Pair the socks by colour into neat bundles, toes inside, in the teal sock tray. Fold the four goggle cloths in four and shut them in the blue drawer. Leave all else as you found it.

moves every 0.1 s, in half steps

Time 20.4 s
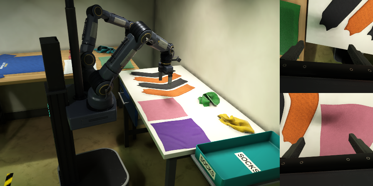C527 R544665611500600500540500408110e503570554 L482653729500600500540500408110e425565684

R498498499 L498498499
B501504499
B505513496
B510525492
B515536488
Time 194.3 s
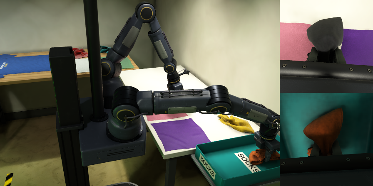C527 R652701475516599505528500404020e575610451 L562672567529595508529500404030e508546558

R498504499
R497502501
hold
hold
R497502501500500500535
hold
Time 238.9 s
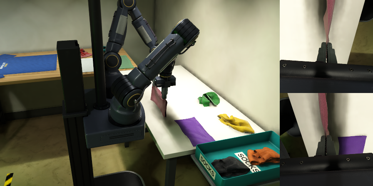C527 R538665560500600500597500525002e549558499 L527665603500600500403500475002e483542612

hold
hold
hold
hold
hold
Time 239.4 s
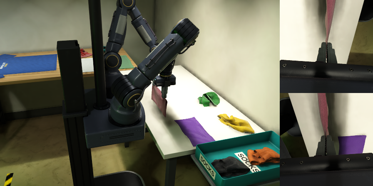C527 R538664560500600500597500525002e549558499 L527664604500600500403500475002e482542612

hold
hold
hold
hold
hold
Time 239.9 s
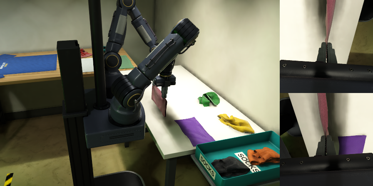C527 R538664560500600500597500525002e549558499 L527664604500600500403500475002e482542612

hold
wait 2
R509506500500500504500 L509506500499500506500
R520516504497500510500 L519514503498500512500
R532526508495500518500 L530524507496500516500
R538532509495500522500 L537532511494500519500
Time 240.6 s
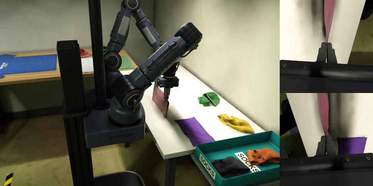C527 R542667561492600498597508525002e554563499 L531667605492600498404492475002e491545614

R543534509495500522500 L542534511495500522500
R543534509496500520500 L543534509495500522500
R541534509496500520500 L543534509496500520500
R541534509494500519500 L543534509496500520500
R543536509494500519500 L543534509494500519500
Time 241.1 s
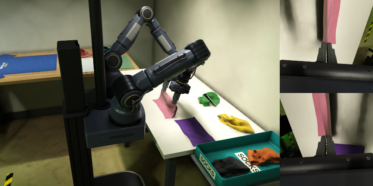C527 R555677564472596493593529524002e564581502 L543677608471596493408470476002e511560618

R540536510497500519500 L541536509495500518500
R541536509497500519500 L541536509497500519500
R541536509495500518500 L538536509497500519500
R538538509495500518500 L538538509495500518500
R538538509495500518500 L538536509495500518500
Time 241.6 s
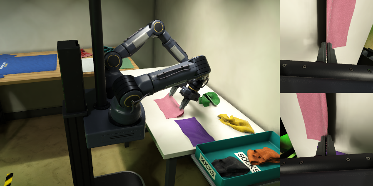C527 R566688567454588488585547522002e568600509 L555688611454588488415453478002e526580619

R530530507497500514500 L530530507497500514500
R519520503498500508500 L520522504498500508500
R509508500498500504500 L509508500
R501502498 L501500498500500500500
hold
